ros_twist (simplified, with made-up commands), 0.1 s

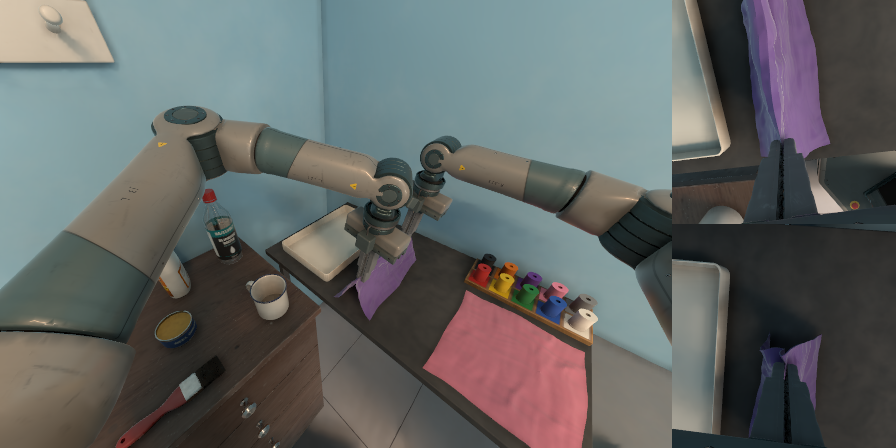R 691 -81 957, 7 12 -99, -54 -83 -14, 2. L 523 25 957, 8 11 -99, -54 -83 -14, 2. Base. Head 11 36. Camera 143 17 1380, 79 16 -59, 20 -98 0

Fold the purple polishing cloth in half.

right_twist: {linear: {x: 0.039, y: 0.068, z: 0.044}, angular: {x: 0.17, y: -0.14, z: 0.03}}
right_gripper: {position: 0.005}
left_twist: {linear: {x: 0.037, y: 0.060, z: 0.045}, angular: {x: 0.16, y: -0.10, z: 0.02}}
left_gripper: {position: 0.005}
cmd_vel: {linear: {x: 0.000, y: 0.000}, angular: {z: 0.00}}
head: {pan: 0.00, tilt: 0.00}
